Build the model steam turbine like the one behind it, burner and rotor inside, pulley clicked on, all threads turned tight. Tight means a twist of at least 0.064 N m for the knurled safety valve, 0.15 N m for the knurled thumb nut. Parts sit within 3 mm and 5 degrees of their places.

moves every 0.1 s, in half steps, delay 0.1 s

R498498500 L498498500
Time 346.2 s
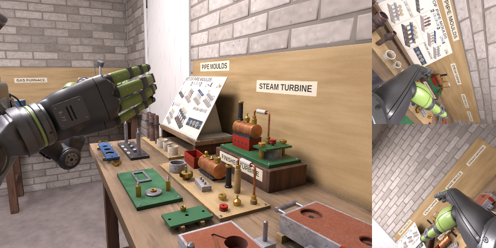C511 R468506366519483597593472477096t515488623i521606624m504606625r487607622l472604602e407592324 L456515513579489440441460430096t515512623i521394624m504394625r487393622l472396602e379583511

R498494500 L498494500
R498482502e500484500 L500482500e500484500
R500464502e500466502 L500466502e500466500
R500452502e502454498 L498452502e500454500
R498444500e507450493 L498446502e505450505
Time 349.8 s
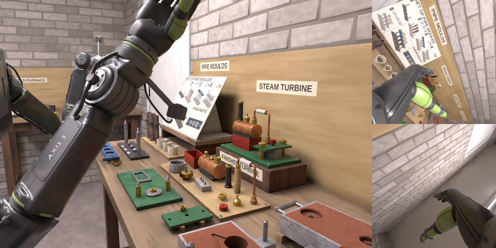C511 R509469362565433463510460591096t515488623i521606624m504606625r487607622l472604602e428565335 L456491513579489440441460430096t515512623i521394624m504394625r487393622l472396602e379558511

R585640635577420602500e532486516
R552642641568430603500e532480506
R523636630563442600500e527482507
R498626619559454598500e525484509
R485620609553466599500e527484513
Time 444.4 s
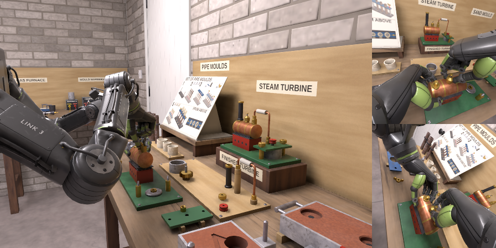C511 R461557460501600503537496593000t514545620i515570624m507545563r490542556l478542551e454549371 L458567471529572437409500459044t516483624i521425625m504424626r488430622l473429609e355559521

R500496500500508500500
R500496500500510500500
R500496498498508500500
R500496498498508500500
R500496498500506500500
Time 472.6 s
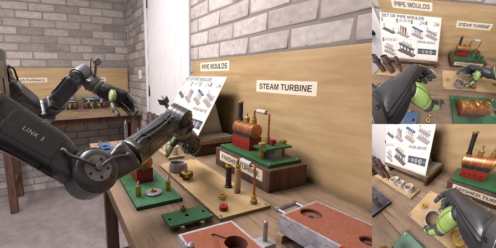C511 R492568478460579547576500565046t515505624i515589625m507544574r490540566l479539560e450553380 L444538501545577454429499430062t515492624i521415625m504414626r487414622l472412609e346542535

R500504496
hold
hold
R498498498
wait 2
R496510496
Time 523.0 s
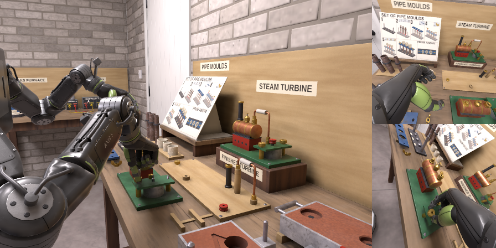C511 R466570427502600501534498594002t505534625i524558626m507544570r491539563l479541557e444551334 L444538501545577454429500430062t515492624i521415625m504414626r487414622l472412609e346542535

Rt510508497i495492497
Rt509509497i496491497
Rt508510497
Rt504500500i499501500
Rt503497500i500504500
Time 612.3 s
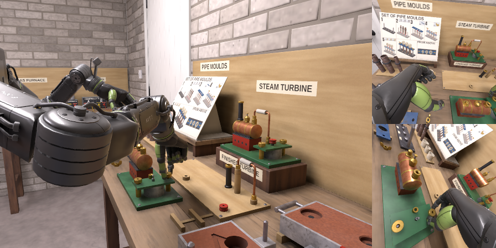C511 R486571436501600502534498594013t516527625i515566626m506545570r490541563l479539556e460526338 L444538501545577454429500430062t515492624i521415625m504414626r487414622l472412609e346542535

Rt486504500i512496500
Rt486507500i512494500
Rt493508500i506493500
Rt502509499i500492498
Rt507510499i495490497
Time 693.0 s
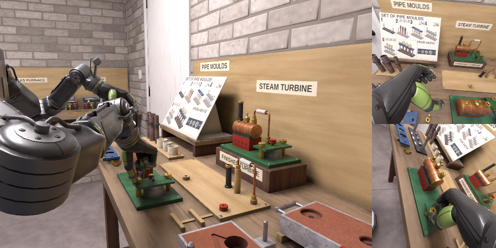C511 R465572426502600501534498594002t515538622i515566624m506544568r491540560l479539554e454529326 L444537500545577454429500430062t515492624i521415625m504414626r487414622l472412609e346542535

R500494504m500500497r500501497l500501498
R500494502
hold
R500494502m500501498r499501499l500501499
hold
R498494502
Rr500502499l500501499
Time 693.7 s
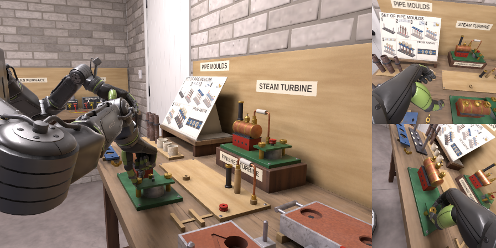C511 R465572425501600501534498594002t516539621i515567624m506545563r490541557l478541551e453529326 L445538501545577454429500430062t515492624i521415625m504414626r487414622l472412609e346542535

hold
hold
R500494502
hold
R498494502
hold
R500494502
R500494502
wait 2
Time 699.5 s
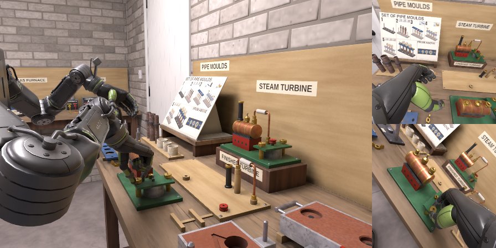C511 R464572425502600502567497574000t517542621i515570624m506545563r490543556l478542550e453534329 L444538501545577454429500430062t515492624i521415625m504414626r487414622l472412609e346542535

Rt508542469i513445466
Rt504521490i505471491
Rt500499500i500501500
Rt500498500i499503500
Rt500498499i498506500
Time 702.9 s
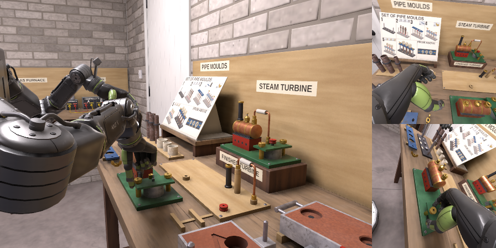C511 R465572425501600502520498598023t515520625i515573625m506544574r490540566l478539559e453528325 L444538501545577454429500430062t515492624i521415625m504414626r487414622l472412609e346542535

R498498500500468498500
R498498500500482500500
hold
hold
R498498498500500500500t500506500i500496500
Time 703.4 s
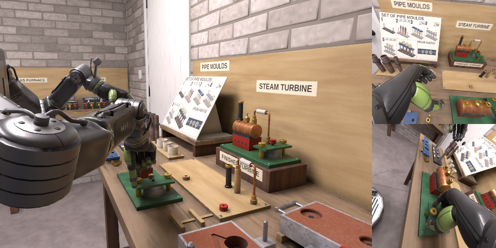C511 R465571425502600502500498600023t515520625i515573625m506544574r490540566l478539559e454527326 L445538501545577454429500430062t515492624i521415625m504414626r487414622l472412609e346542535

hold
Rt500506500i500496500
Rt500505500i500496500
Rt500505500i500495500
Rt500505500i500501500
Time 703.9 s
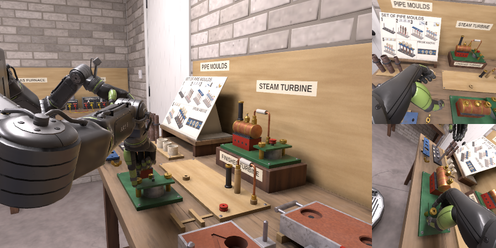C511 R465571425502600502500498600013t515528625i515569625m506544574r490540566l478539559e454527326 L444538501545577454429500430062t515492624i521415625m504414626r487414622l472412609e346542535

Rt500505500i500501500
Rt500505500
Rt500505500
Rt500505500
Rt500505500
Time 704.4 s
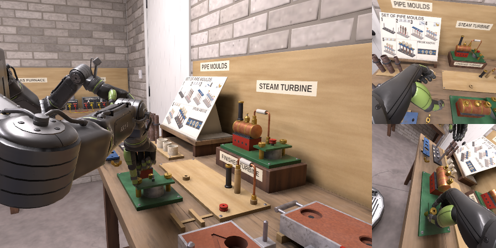C511 R465571425502600502500498600006t515536625i515570626m506544574r490540566l478539559e454527326 L444538501545577454429500430062t515492624i521415625m504414626r487414622l472412609e346542535

Rt499505500
Rt500509497i501489498
Rt503525488i504474491m500500497r500500497l501500498
Rt504529485i505469488
Rt504531484i505468487m500500497r500500497l501500497
Rt504531484i505468487m500500497r500500497
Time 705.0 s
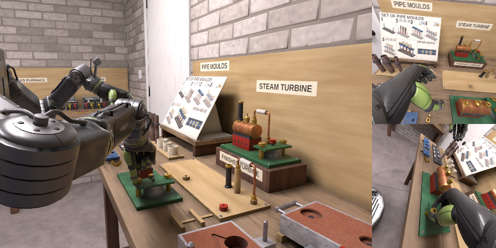C511 R465572425501600502500498600000t516540624i516567625m507544572r490540564l479539557e454527326 L444538501545577454429500430062t515492624i521415625m504414626r487414622l472412609e346542535

Rt504536479i506463482m500500497r500500497l500500498
Rt502534477i506464479m500500497r500500497l500500498
R509498495t502530477i508462475m500500497r500500497l500501498
R505498495t494488506i498507502m500500506r500500505l500500505
Rt495493503i500497499l500499505
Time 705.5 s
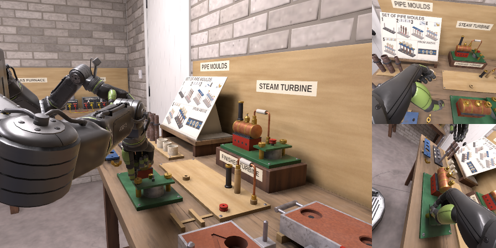C511 R463572426501600502499498600000t521554619i516560624m507544568r491540561l479540555e454527326 L444538501545577454429499430062t515492624i521415625m504414626r487414622l472412609e346542535

R502498496t498515491i505474488m500500503r499501503l500500502
Rt502532473i510457470m500500497r500501498l500500498
R502498496t504537466i511454463r500500497l501500497
R501498494t504537466i512455463m500500497r500500497l501501498
R501496494t502535467i511456464m500500497r500500497l501501498
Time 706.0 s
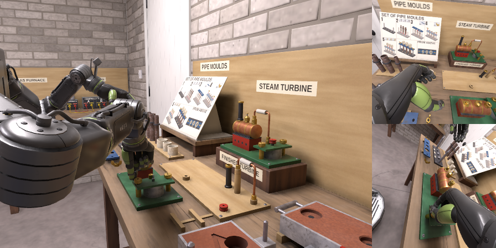C511 R463572427501600502499498600000t527565613i517555621m507544570r490540562l479539556e454527327 L444538501545577454429499430062t515492624i521415625m504414626r487414622l472412609e346542535

R500498496500500500500t490483509i500502502m499500504r500500504l500500503
Rt490494506i501493500m499500503r500500503l500499502
Rt493513490i505477485m500501500r500501500l500500499
Rt494522480i507470474m500500497r500500497
Rt493520482i508469472m500500497r500500497
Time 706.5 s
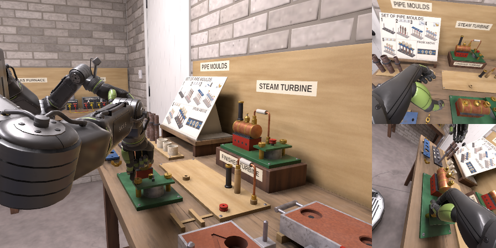C511 R463571426501600503499497600000t530570609i519544618m506544570r490541563l479540556e454527326 L444537500545577454429500430062t515492624i521415625m504414626r487414622l472412609e346542535

R498500500t495517485i507473476m500500498l500500499
Rt492504498i503486491m500499500r499500500l500500501
Rt489476513i498512507m500500502r500500502l500499502
Rt487456517i496530510r500500502l501498503
Rt487454516i496530509m500500502r500500502l501499503
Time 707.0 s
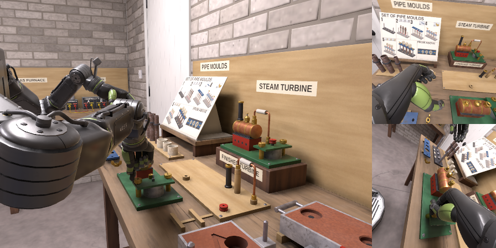C511 R463572426501600502499498600000t531567609i519544617m506544570r490540562l479539556e454527326 L444537501545577454429500430062t515492624i521415625m504414626r487414622l472412609e346542535

Rt487458512i496530507m500500502r500500502l500500502
Ri498521504m500500502r500500502
Rt496491501i500505501m500500502r500500502l500500501
Rt497498500i500499500m500500502r500500502l500500501
hold
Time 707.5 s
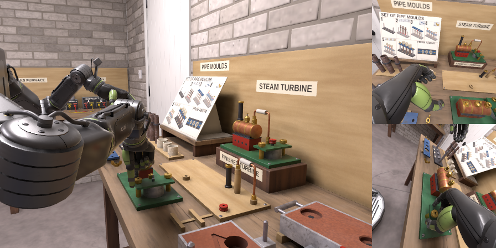C511 R463572427501600502499498600023t516521624i515574626m506544573r490540565l479538559e454527327 L445538501545577454429499430062t515492624i521415625m504414626r487414622l472412609e346542535

Rt499500500
hold
hold
hold
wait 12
R498498498500494500500
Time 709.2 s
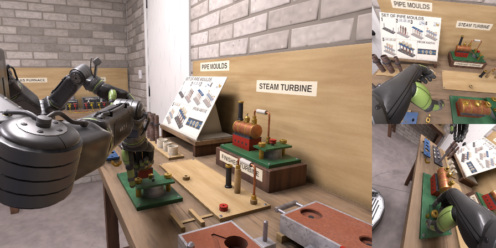C511 R463572426501600502499498600023t515520624i515573625m506544574r490540566l478539559e454527326 L444538501545577454429500430062t515492624i521415625m504414626r487414622l472412609e346542535

R498498498500488500500
R498498500500484500500
R498498500500484500500
R498498500500484500500
R498498500500484498500
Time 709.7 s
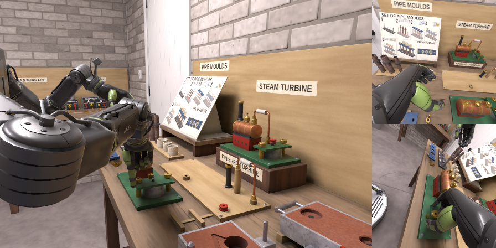C511 R463572426501600502487498599023t515520624i515573625m506544574r490540566l478539559e455527327 L444538501545577454429500430062t515492624i521415625m504414626r487414622l472412609e346542535

R498498498500486498500
R498498498500486500500
R498498498500484500500
R500498500500484500500
R500496500500484500500
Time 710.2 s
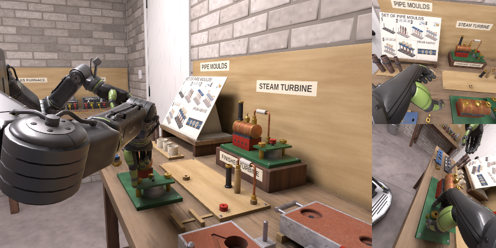C511 R463572426501600502473498596023t515520624i515573625m506544574r490540566l478539559e456528329 L444538501545577454429500430062t515492624i521415625m504414626r487414622l472412609e346542535

R498498500500486500500
R496498500500492500500
R498498498
hold
hold
Rt500505500i500496500
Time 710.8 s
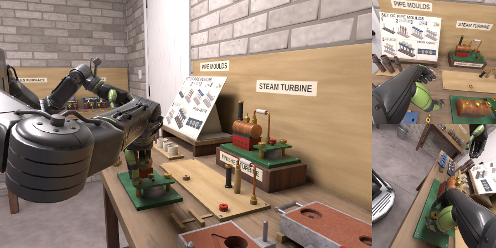C511 R463572426501600502465498594023t515520624i515573625m506544574r490540566l478539559e457528331 L444538501545577454429500430062t515492624i521415625m504414626r487414622l472412609e346542535

hold
Rt500505500i500495500
Rt500504500i500495500
Rt500504500i500495500
Rt500504500i500495500
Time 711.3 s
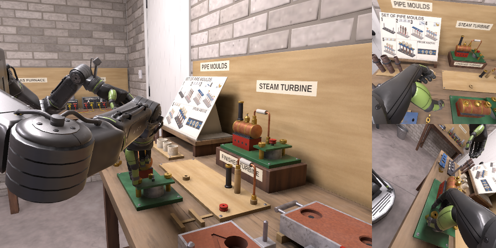C511 R463572426501600502465498594014t515527624i515567625m506544574r490540566l478539559e457528331 L444538501545577454429500430062t515492624i521415625m504414626r487414622l472412609e346542535

Rt500504500i500495500
Rt500504500i500495500
Rt500504500i500495500
Rt500504500i501495500
Rt500505500i501495500
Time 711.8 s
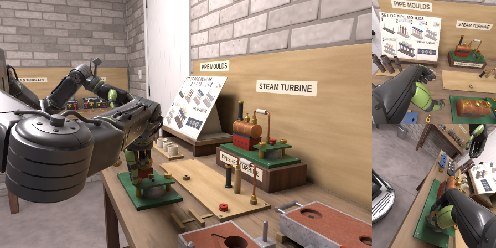C511 R463572426501600502465498594004t515533625i516559626m506544574r490540566l478539559e456528331 L444538501545577454429500430062t515492624i521415625m504414626r487414622l472412609e346542535

Rt500499500i501495500
Ri501494500
Rt502519493i503483492m500500499r500500499l501501499
Rt503532486i505472484m500500497r500500497l501500497
Rt503530487l501500497
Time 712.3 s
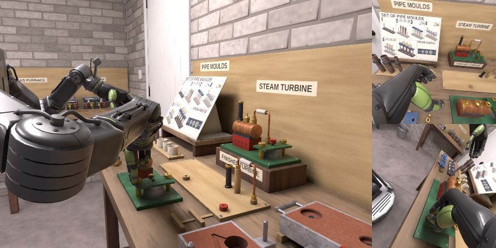C511 R463572426501600502465498594000t517538623i518548623m506544573r490540565l479539558e456528331 L444538501545577454429500430062t515492624i521415625m504414626r487414622l472412609e346542535

Rt503533483i505474483m500500497r500500497l501500497
Rt504537479i506472480m500500497r500500497l501500497
R500498502t499502501i498506504m500500503r500500503l500500503
R500498500t500503501
Rt500504501i499504503m500500504
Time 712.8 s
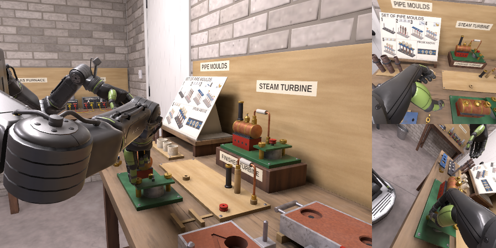C511 R463572426501600502465498594000t515538624i517549624m506544572r491540564l479539557e456528331 L444538501545577454429500430062t515492624i521415625m504414626r487414622l472412609e346542535

Rt503526489i504479489m500499500r499500500l500501500
R500498500t506547470i510457469m500500497r500500497l500500498
Rt509555456i513450454
Rt510556453i513450451m500500497r500500497l501500497
R498496502m500500497r500500497
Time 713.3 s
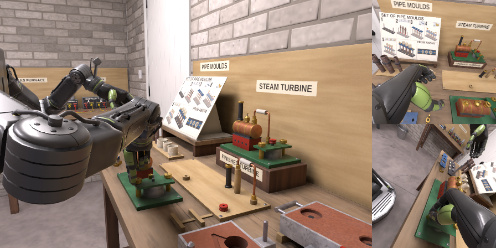C511 R463572425501600502465498594000t515543624i517550625m506544571r490540563l479539557e456528330 L445537501545577454429500430062t515492624i521415625m504414626r487414622l472412609e346542535

Rt511552455i514447449m500500497l501501498
R500496502t510547458i515443448m500500497r500500497l500500498
Rt509544460m500500497l500500498
R498498500500500500500t509543461m500500497r500501497l500500498
Rm500500497l500501498
Ri516440448m500500497
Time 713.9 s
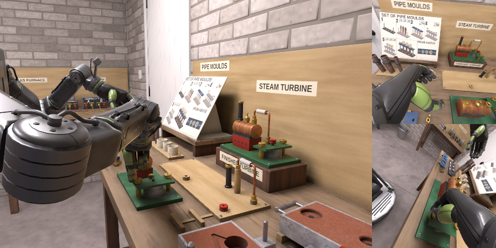C511 R462572426501600502465498594000t515553620i516559626m506544566r491541558l479540553e456528330 L444538501545577454429500430062t515492624i521415625m504414626r487414622l472412609e346542535

Rm500501498r499501498l500501499
Ri516439448m500501498l500501499
Rt509540463i514442455
Rt506526481i510453471m500500502r500500502l500500501
Rt501493500i503480491m500499504r500499506l501499503
R500498498t500469504i499512499m500499506r500499505l501498507
Rt500472503i499517500m500499508r500498504l500499504
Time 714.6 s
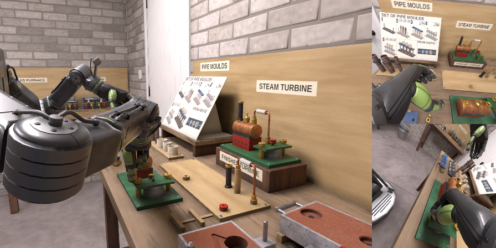C511 R462572426501600502465498594000t516541622i516554624m506544567r490541561l479540555e456528330 L444538501545577454429500430062t515492624i521415625m504414626r487414622l472412609e346542535

Rr500499503
Rm500499504r500500502l500500502
Rm500500502r500500502
Rr500500502
Rr500500502l500500501
hold
